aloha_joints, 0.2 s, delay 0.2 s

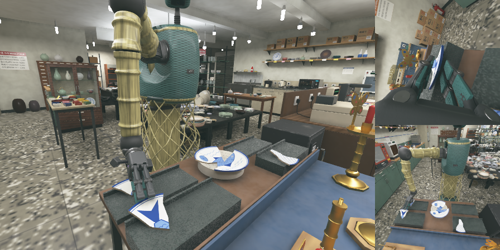R joints 107 33 -11 105 -22 69 -95, 713 -591 868, 90 -22 -38, -40 -1 -92, 26. Torso joints 800. Base. Camera 1130 -772 1213, -75 61 -28, 63 78 2
[1.864, 0.582, -0.196, 1.836, -0.380, 1.207, -1.651, 0.23, 0.800, 0.000, 0.000, 0.000]

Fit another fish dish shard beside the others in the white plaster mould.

[1.859, 0.580, -0.194, 1.825, -0.379, 1.200, -1.647, 0.23, 0.800, 0.000, 0.000, 0.000]
